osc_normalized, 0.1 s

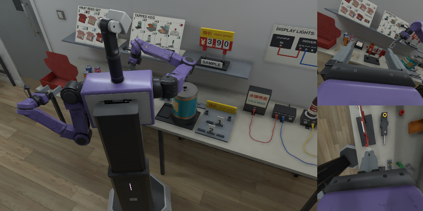R 488 -24 1098, 14 28 -95, 92 -38 3, 3. L 245 428 1155, 90 -42 -7, -40 -89 20, 94. Base. Camera -895 -188 1977, 75 0 -66, -4 -100 -4

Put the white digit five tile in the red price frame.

[0.010, 0.081, -0.061, 0.011, 0.008, 0.004, 1.00, 0.000, 0.000, 0.000, 0.000, 0.000, 0.000, -1.00, 0.000, 0.000, 0.000]
